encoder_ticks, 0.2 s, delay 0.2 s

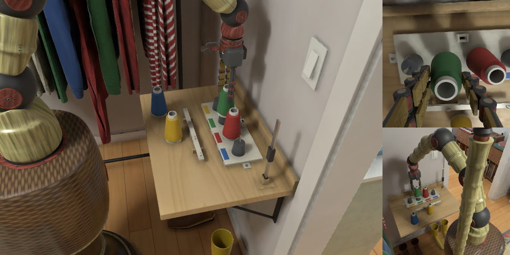R joints -4 23 26 83 1 47 13, 662 65 147, 0 0 -100, -16 -99 0, 47. Torso joints 245. Base. Camera 221 -722 786, 27 69 -67, 93 -37 0
2000,2308,2343,2997,2060,2581,2192,47,245,0,0,2048

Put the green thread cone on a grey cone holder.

1998,2334,2364,2996,2061,2533,2192,40,245,0,0,2048
